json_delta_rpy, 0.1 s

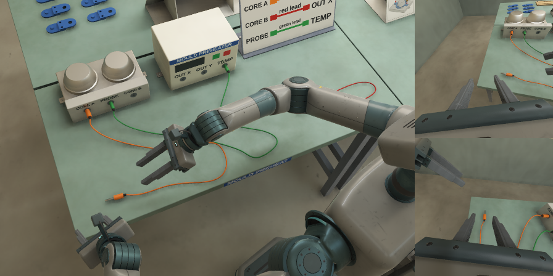R 556 335 154, 26 73 -64, 94 -34 0, 50. L 503 541 162, 71 6 -70, 8 -100 0, 60. Base. Camera 36 545 1270, 39 -33 -86, -61 -79 3

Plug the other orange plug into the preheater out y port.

{"right": {"position": {"x": 5.8, "y": 10.4, "z": -18.5}, "rotation": {"roll": -0.3, "pitch": 0.3, "yaw": 0.7}}}
